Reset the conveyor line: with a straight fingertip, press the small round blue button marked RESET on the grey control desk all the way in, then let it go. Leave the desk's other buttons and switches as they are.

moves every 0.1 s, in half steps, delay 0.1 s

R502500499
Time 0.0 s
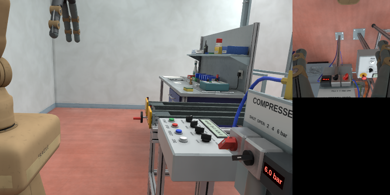C512 R457493363500600500494500600106t500437622i510562623m490562623e412462378

Rt500506503i500497501m500497501
Rt500527508i500483506m500483506
Rt500555507i500465509m500465509
Rt500576494i500454507m500454507
Rt500575479i500458502m500458502
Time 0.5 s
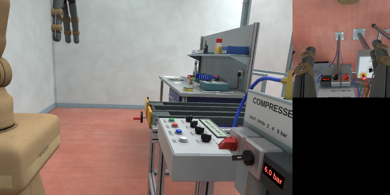C512 R457493363500600500494500600038t500484631i510536632m490536632e412462378

Ri500472499m500472499
Rt500521488i500490499m500490499
Rt500508495i500492498m500492498
Rt500504497i500487492m500487492
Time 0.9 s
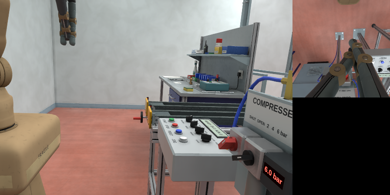C512 R457493363500600500494500600000t500518620i510519632m490519632e412462378

Rt500493501i500486477m500486477
Rt500485501i500491464m500491464
Rt500484501i500496466m500496466
Ri500500479m500500479
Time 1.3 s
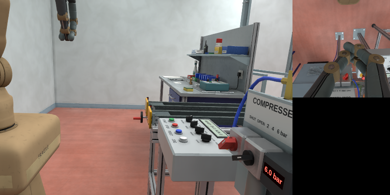C512 R457493363500600500494500600000t500520612i510510607m490510607e412462378

Rt500482509i500498485m500498485
Ri500499489m500499489
Rt500481513i500499489m500499489
R507504503500496500500t500483512i500499490m500499490
R514508510497490500500t500482514
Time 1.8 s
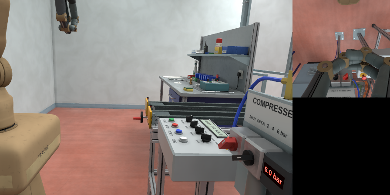C512 R457493364500600500493500600000t500522605i510513601m490513601e412462378

R524512520494482499500t500481515
R531516527493476497500
R537520535492470496500t500480516i500498491m500498491
R540522540491468494500t500481515i500499491m500499491
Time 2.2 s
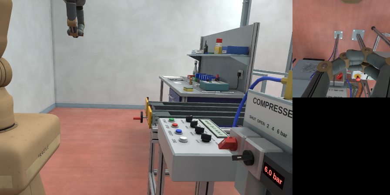C512 R463497370502600494475506597000t500522604i510513601m490513601e414462380

R544522542491466494500
R545524544490466492500t500480516
R545526544490466492500
R547526546491466491500i500499492m500499492
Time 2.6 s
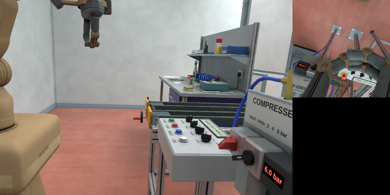C512 R471501379508599488455514588000t500522603i510513600m490513600e417463384

R549528546490466490500
R549530549492466489500i500500492m500500492
R550532550492466489500
R553534551492466489500t500488507i500499497m500499496
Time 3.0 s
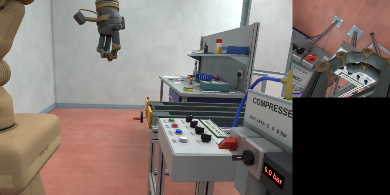C512 R482508390518597484435524572000t500508616i510513593m490513593e421465388

R556536551492466486500t500493504
R557538553492468486500t500495504i500498499m500498499
R556540556492468486500
R557542558494466485500t500500501i500498500
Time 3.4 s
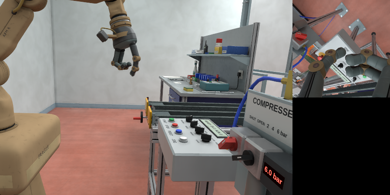C512 R494516402530594483422535553000t500499622i510512591m490512591e427469394

R559546556496466483500m500499500
R560548558496466483500
R560552558496466483500m500499500
R560556558496468483500
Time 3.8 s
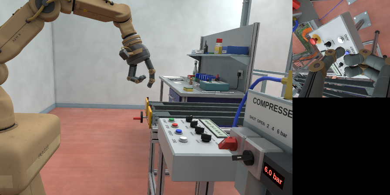C512 R506527416544589488416546530000t500499622i510510591m490511590e434476400

R560560558496468483500
R559562556497468482500t500501500i500499500m500499500
R557566553499468481500
R554572550500468483500
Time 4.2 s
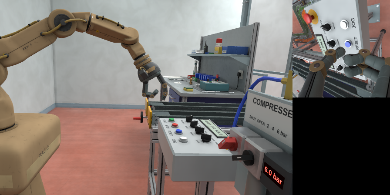C512 R519540429556583497418556508000t500500622i510510591m490510590e442487406

R547572543499470484500
R538566534499474484500
R530554525501480487500
R520542515501486492500
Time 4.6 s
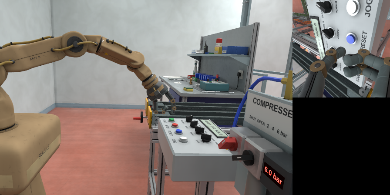C512 R529557439564576509425565490000t500500622i510509591m490509590e447501409

R512526506501492494500
hold
hold
hold
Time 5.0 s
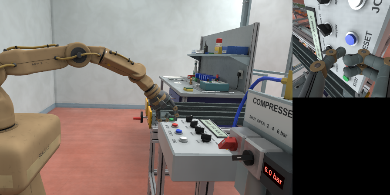C512 R530560441566574512427567488000t500500622i510509591m490509590e448504409

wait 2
R501498494
hold
R500500497
hold
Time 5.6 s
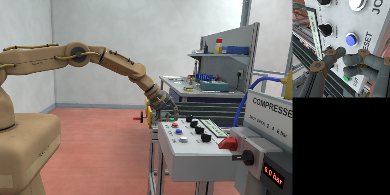C512 R530560440566574512427567488000t500500622i510509591m490509590e448504409

hold
R504516502500494497500
R510534508500488493500
R512542506500488493500
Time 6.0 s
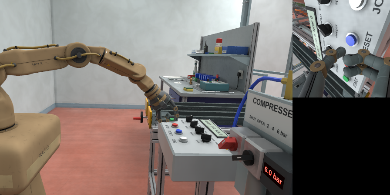C512 R531564441567573514429569485000t500500622i510509591m490509590e448507409

R508540504501490494500
R504530502
R502522499
R500516497
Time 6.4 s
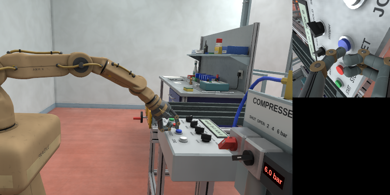C512 R533570442568571518431570482000t500500622i510509591m490509590e449512409

R499512498
hold
hold
R502506499
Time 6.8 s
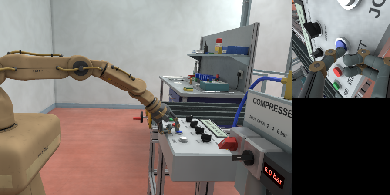C512 R533572442569571518432571482000t500499623i510509591m490509590e449513409

hold
Rt500502500
R502502499
R500482497
R498456497t500502499
R489428498
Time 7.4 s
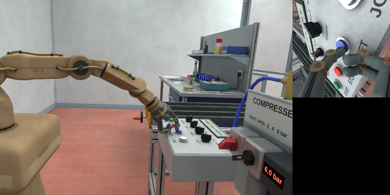C512 R532567442568571518432571482000t500501623i510509591m490509590e449509409

R478408496t500500499
R467406494t500499500
R459418494
R461440496
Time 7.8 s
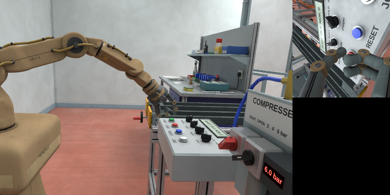C512 R526548442568571518432571482000t500501622i510509591m490509590e443490407

R468462496
R483480497
hold
hold
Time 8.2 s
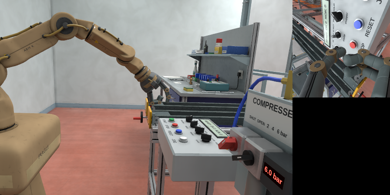C512 R521543441568571518432571482000t500500622i510509591m490509590e439484406

hold
Rm500500501
Rt500491504i500503510m500503510
Rt500470507i500517527m500517527
R500500497t500455505i500539532m500539532
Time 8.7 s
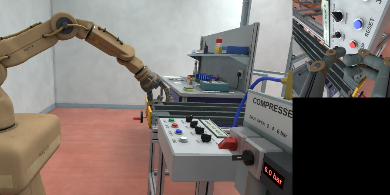C512 R522543441568571518431571482007t500491626i510513602m490513602e439484406

Rt500448498i500548522m500547522
Rt500460493i500535508m500535508
hold
Rt500490496i500508498m500509498
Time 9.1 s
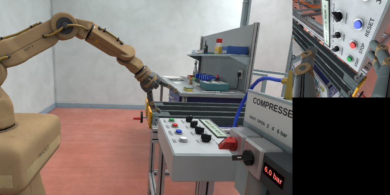C512 R522543441568571518431571482104t500440624i510558624m490558624e439484406

Ri500505499m500505499
hold
hold
hold
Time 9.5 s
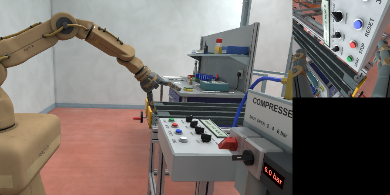C512 R522543441568571518431571482106t500436622i510563623m490563623e439484406

hold
hold
hold
hold
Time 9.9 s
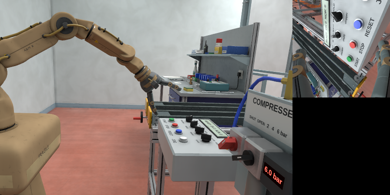C512 R522543441568571518431571482106t500436622i510563623m490563623e439484406

hold
hold
hold
hold
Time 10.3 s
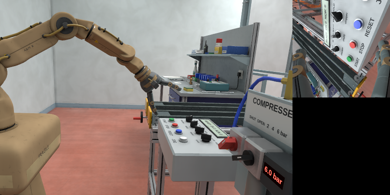C512 R522543441568571518431571482106t500436622i510563623m490563623e439484406

done
